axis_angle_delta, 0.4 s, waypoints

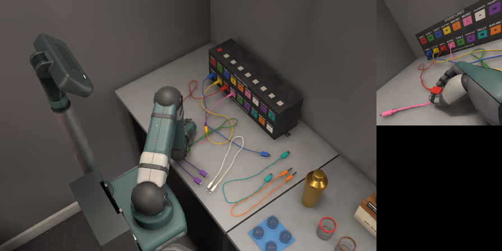R 423 433 12, 6 90 -44, 100 -7 0, 15, tips 16 26 124, 15 67 125, 7 44 74. Base. Camera -115 -640 1497, 29 55 -78, 84 -54 -6

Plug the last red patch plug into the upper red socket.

position: -0.1 -0.1 0.0; rotation: -0.73 0.59 0.34 0.1; gripper: 0.9; thumb: -0.1 0.4 0.0; index: 0.0 -0.4 0.0; middle: 0.0 0.0 0.0
base: 0.0 0.0 0.0
